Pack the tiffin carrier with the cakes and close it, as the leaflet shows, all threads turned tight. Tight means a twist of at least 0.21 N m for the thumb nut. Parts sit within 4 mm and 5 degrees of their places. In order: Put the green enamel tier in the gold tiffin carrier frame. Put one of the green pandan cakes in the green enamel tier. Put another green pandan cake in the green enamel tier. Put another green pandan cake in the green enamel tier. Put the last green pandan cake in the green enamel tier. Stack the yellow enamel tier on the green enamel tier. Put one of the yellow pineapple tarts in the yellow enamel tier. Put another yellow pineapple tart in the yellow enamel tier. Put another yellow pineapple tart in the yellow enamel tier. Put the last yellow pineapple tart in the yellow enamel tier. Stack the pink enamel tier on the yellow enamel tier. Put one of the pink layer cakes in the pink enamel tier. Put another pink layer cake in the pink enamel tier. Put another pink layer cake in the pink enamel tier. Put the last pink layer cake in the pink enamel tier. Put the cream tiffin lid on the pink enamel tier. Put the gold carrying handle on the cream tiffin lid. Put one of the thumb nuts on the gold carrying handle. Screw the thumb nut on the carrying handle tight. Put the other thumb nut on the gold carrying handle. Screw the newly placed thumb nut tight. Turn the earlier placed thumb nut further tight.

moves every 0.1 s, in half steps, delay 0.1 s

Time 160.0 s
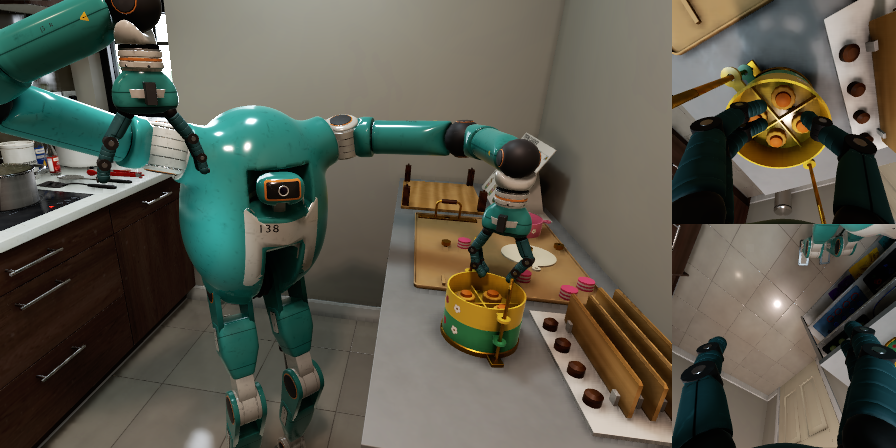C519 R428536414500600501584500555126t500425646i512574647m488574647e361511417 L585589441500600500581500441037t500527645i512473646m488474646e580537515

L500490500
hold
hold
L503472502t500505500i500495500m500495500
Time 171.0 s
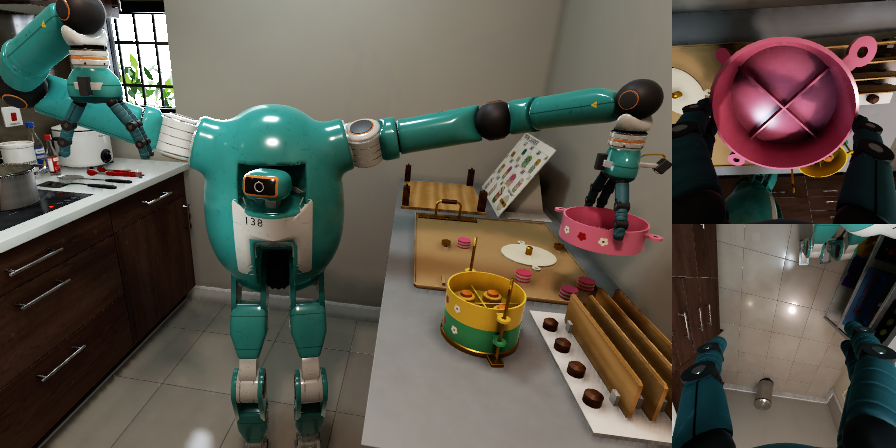C519 R391536448500600501600499508126t500425646i512574647m488574647e333510483 L637564448500600500473500404126t500582641i512420643m488420643e596525507

hold
hold
hold
hold
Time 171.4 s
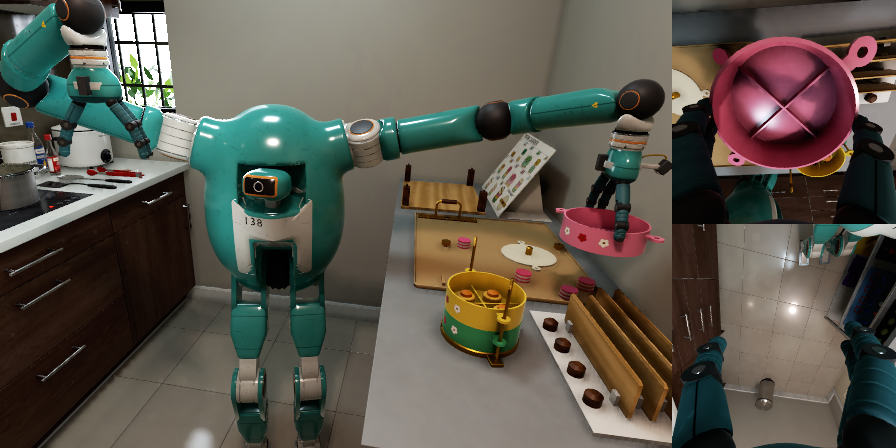C519 R391536448500600501600500508126t500425646i512574647m488574647e333510483 L637565448500600500473500404126t500582641i512420643m488420643e596525507

hold
hold
L474498496500506500500
L444498487500512500500
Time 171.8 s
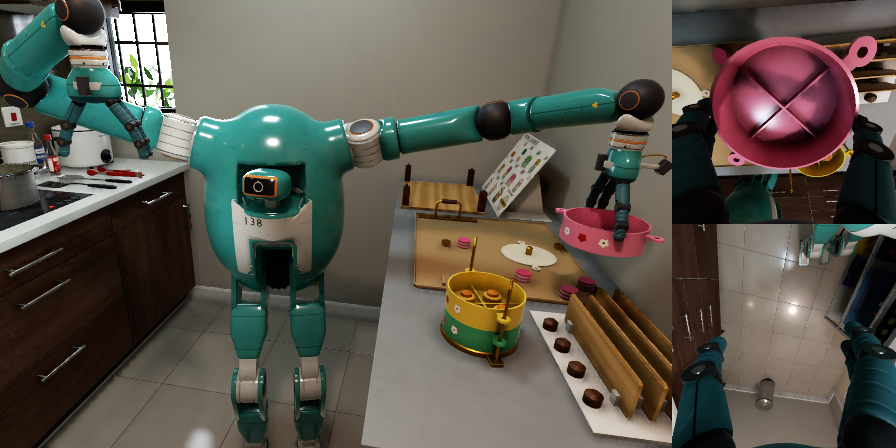C519 R391536448500600501600500508126t500425646i512574647m488574647e333510483 L637565448500600500473500404126t500582641i512420643m488420643e596525507

L419498484500516500500
L405498480499520502500
L400498479501522503500
L396498479501522503500
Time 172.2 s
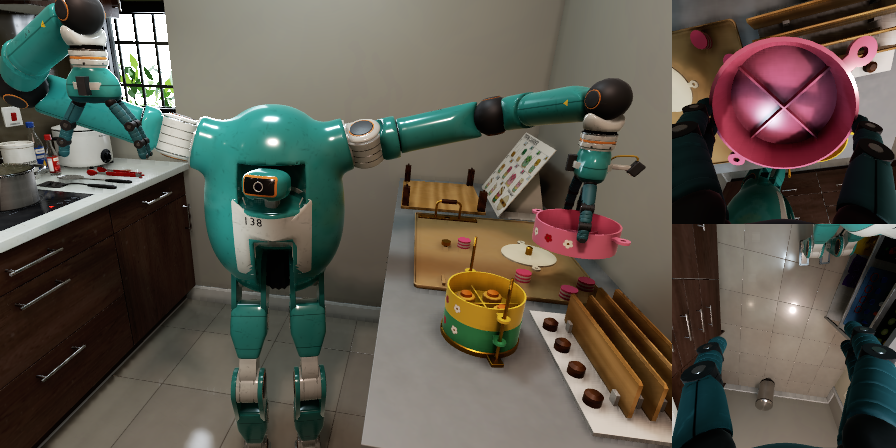C519 R390536448500600501600500508126t500425646i512574647m488574647e333510483 L618564444500600500460500409126t500582641i512420643m488420643e596523513

L397498477499522502500
L397498477499524502500
L397496477501524503500
L399496478502522501500
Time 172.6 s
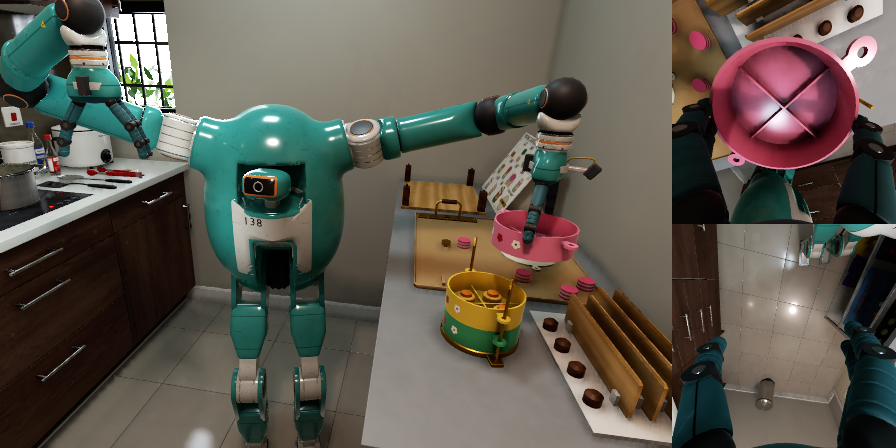C519 R390536448500600501600500508126t500425646i512574647m488574647e333510483 L596564439500600500444500417126t500582641i512420643m488420643e596522512

L399498478500522500500
L403504479499522502500
L432518485501518503500e495504474
L465530493501512503500e499506490
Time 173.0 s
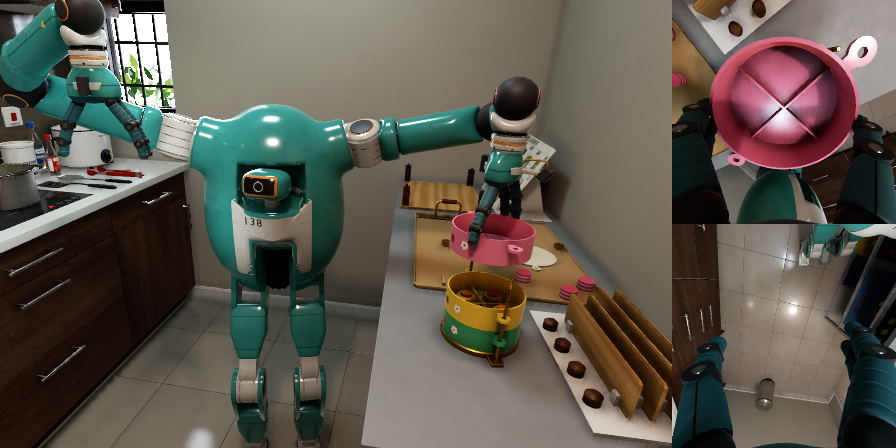C519 R390536448500600501600500508126t500425646i512574647m488574647e333510483 L575565435500600500431500427126t500582641i512420643m488420643e595525505

L487522499e501506498
L497510501500502500500e500500500
Le501500503
hold
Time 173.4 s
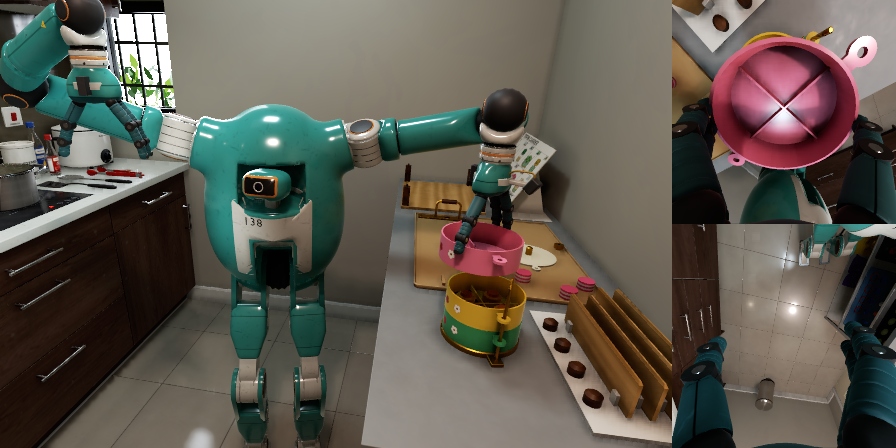C519 R391536448500600501600500508126t500425646i512574647m488574647e333510483 L572569434500600500428500430126t500582641i512420643m488420643e595525503

hold
hold
hold
L502496501
hold
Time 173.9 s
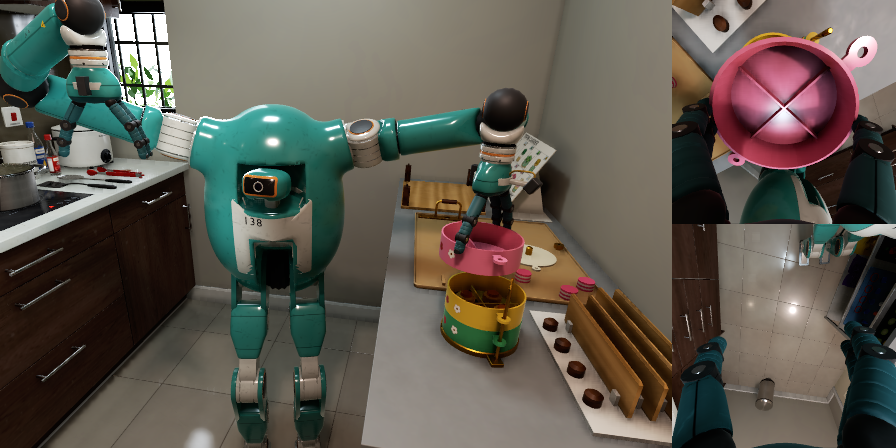C519 R390536448500600501600500508126t500425646i512574647m488574647e333510483 L572569434500600500428500430126t500582641i512420643m488420643e595526503

hold
L500498500
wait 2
L514508499
L527520498
L529524499
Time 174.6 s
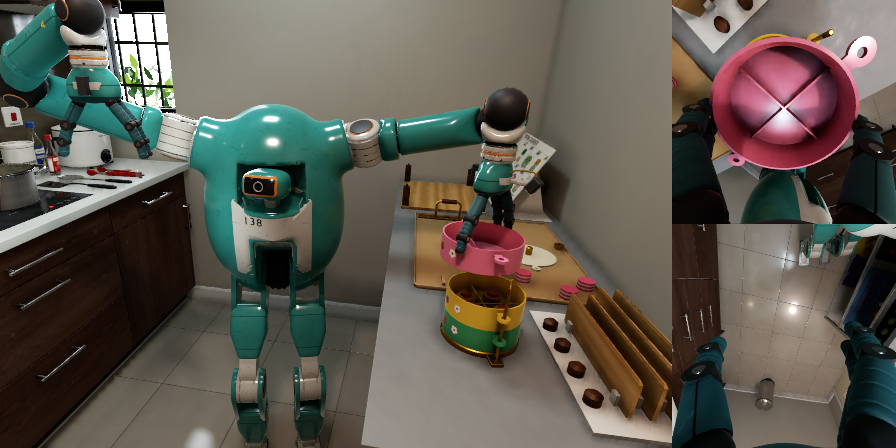C519 R390536448500600501600500508126t500425646i512574647m488574647e333510483 L573570434500600500428500430126t500582641i512420643m488420643e595526504

L522520499
L513518501
L505514499
L501508498
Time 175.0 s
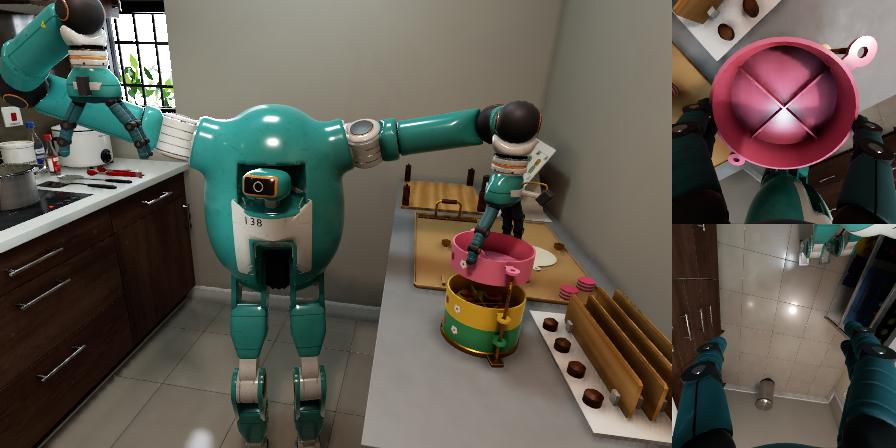C519 R390536448500600501600500508126t500425646i512574647m488574647e333510483 L578575434500600500428500430126t500582641i512420643m488420643e596526505

L500502500500498500500
Lt500472508i500525507m500523507
hold
L499500502
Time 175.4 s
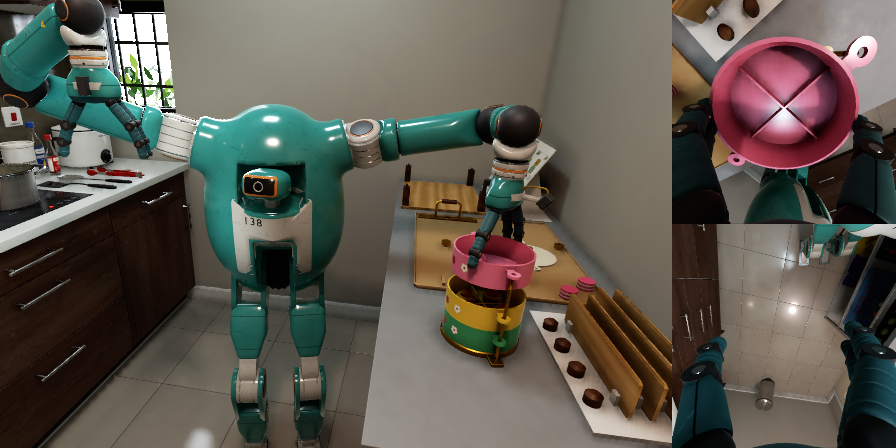C519 R390536448500600501600500508126t500425646i512574647m488574647e333510483 L578576434500600500429500430126t500582641i512420643m488420643e596527505

L499504502
L500508500t500471509i500523507m500521506
L498510499500502500500
L498510499
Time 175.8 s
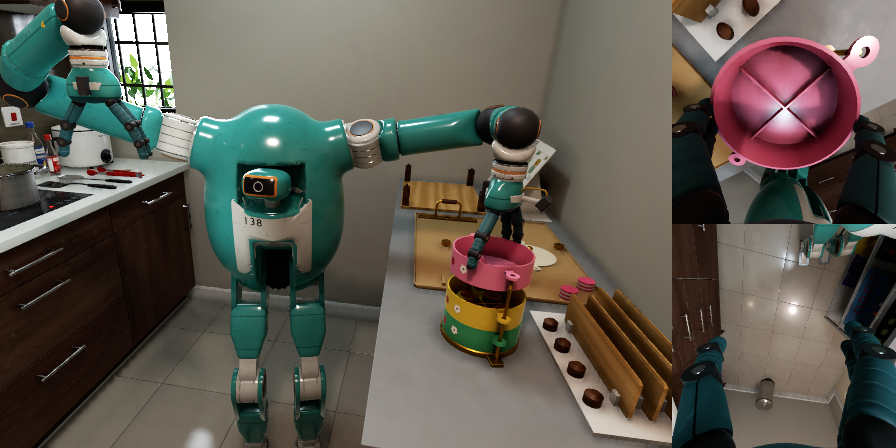C519 R390536448500600501600500508126t500425646i512574647m488574647e333510483 L578577434500600500429500430126t500583641i512421643m488421643e596527505

hold
hold
hold
L499506502
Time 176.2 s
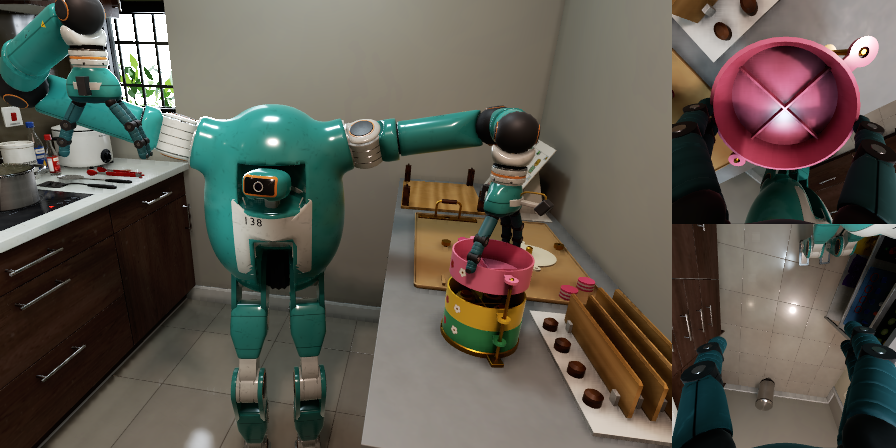C519 R390536448500600501600500508126t500425646i512574647m488574647e333510483 L578579434500600500428500430126t500583641i512421643m488421643e596527505

L501514503
L502516501
L500514500
L498512499
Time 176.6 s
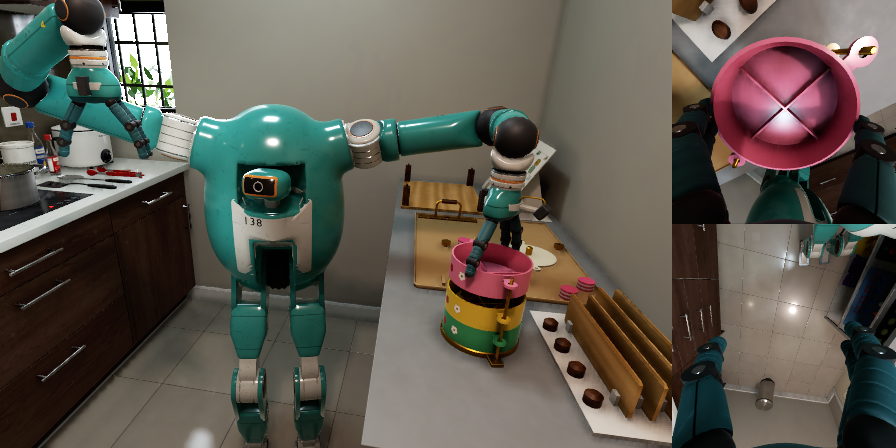C519 R390536448500600501600500508126t500425646i512574647m488574647e333510483 L578581434500600500428500430126t500583641i512421643m488421643e596528506

L500510500
hold
hold
hold
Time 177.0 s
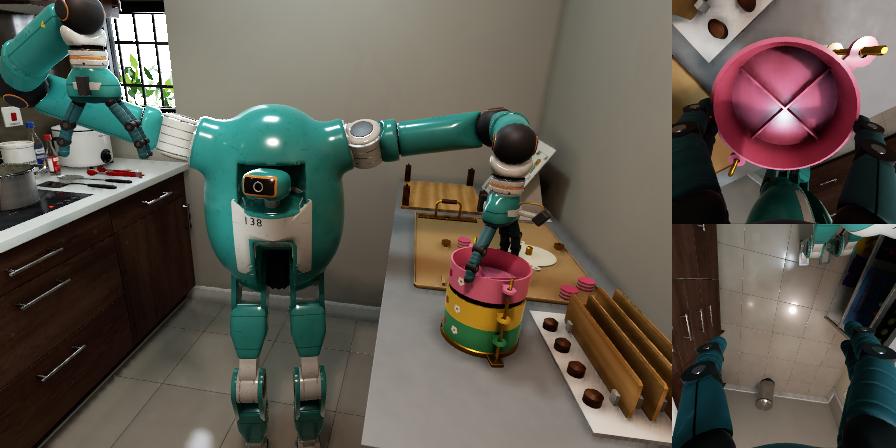C519 R390536448500600501600500508126t500425646i512574647m488574647e333510483 L578583434500600500428500430126t500583641i512421643m488421643e596528506

L500506500
L500514500
L500514500
L500510500498500499500
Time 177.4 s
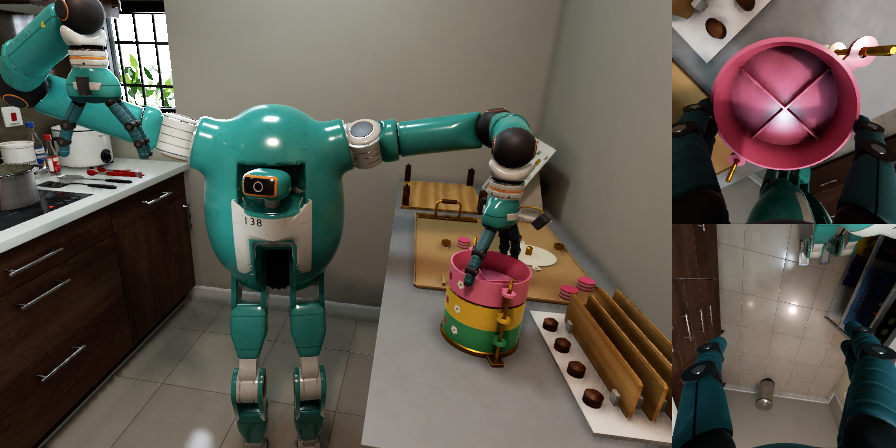C519 R390536448500600501600500508126t500425646i512574647m488574647e333510483 L579586434500600500428500430126t500583641i512421643m488421643e596529506

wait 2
Lt500470510i500522507m500520507
hold
L500502500t500478508i500516506m500515506
Lt500493503i500506502m500505502
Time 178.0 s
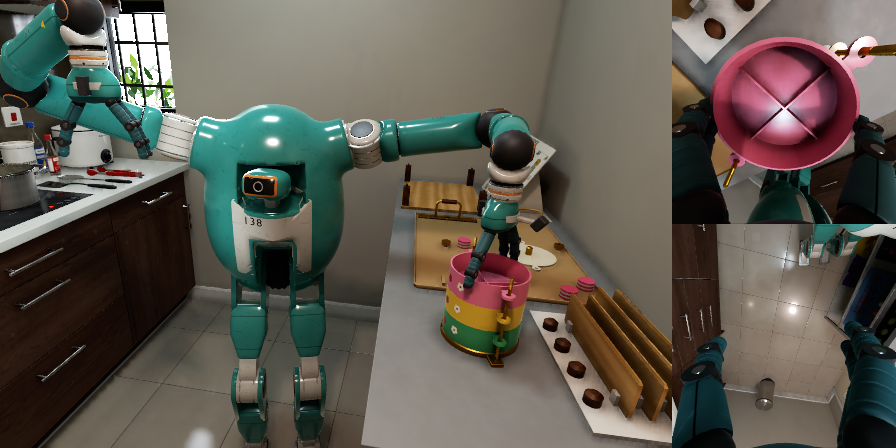C519 R390536448500600501600500508126t500425646i512574647m488574647e333510483 L578586434500600499428500430126t500583641i512421643m488420643e596529506

Lt500501499i500500499m500500499
Lt500502498i500499499m500499499
Lt500503498i500497498m500498498
Lt500504498i500496498m500496498
Lt500509493i500490493m500489493
Lt500506495i500493495m500491494
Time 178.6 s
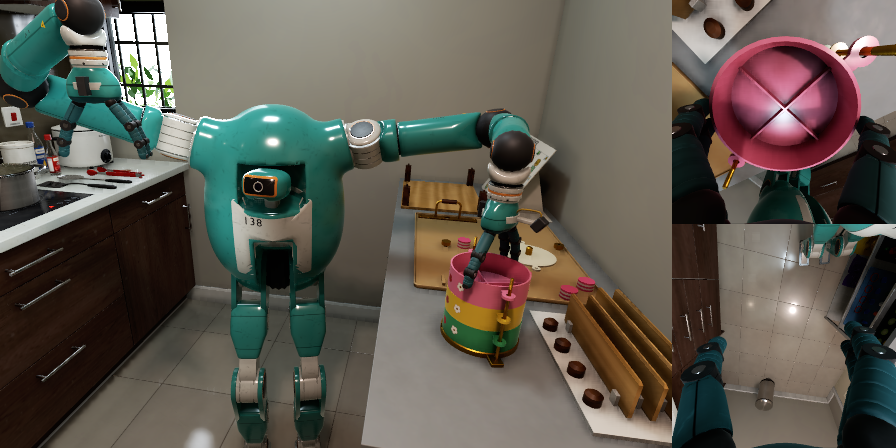C519 R390536448500600501600500508126t500425646i512574647m488574647e333510483 L579587434500600499428500430126t500587638i512418641m488418641e596529506

Lt500503498m500495497
Li500498499
L500496500
L500478500
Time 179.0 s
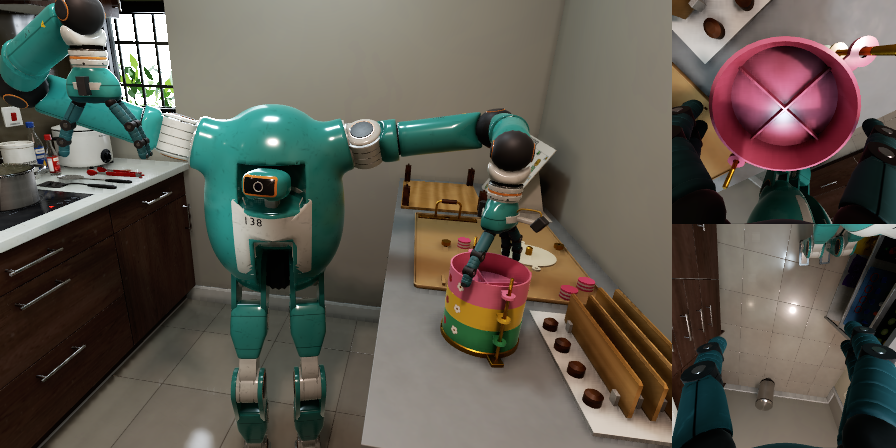C519 R390536448500600501600500508126t500425646i512574647m488574647e333510483 L578587434500600499428500430126t500592634i512411636m488410636e597529506

L500460500
L500450500
L501450498
L501468498
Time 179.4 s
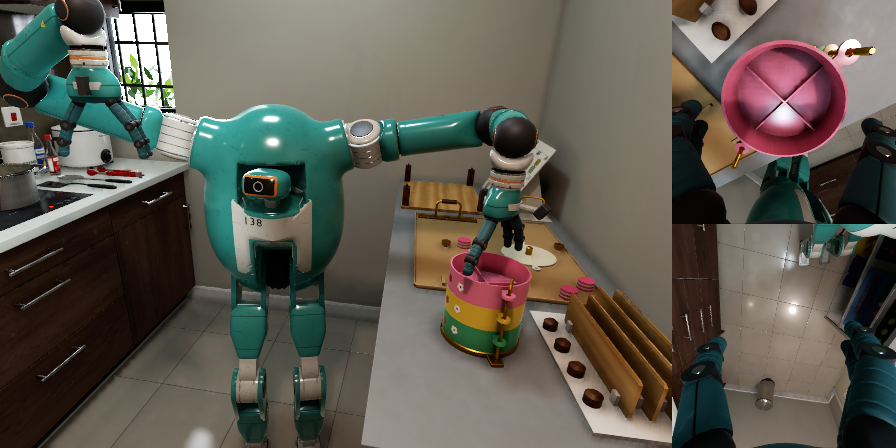C519 R390536448500600501600500508126t500425646i512574647m488574647e333510483 L578579434500600499428500430126t500592635i512410636m488410636e596527506

L500490500
hold
hold
L517500518500506500500t500489507i500508506m500509506
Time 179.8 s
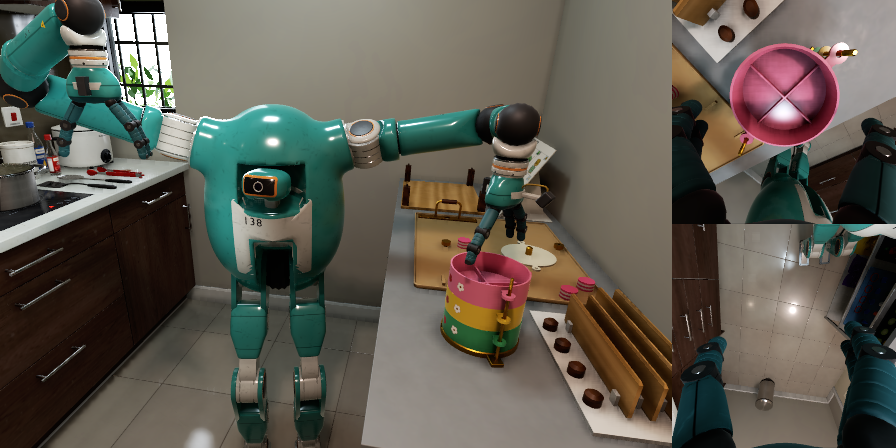C519 R390536448500600501600500508126t500425646i512574647m488574647e333510483 L579575434500600499428500430126t500592635i512410636m488410636e596527506

L537500536500512500500t500486509i500512508m500512508
L556500555500518500500t500486509i500512508m500512508
L567500566500524500500t500489505i500512506m500511506
L574502571500526500500t500490503i500511504m500512504
